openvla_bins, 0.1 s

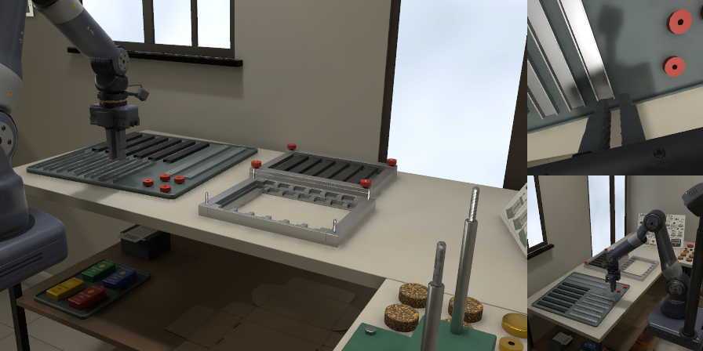R -355 -51 1329, -1 95 30, 91 13 -40, 13. Base. Camera 445, 1 -95 -31

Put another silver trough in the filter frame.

128 128 128 128 128 128 30 128 128 128
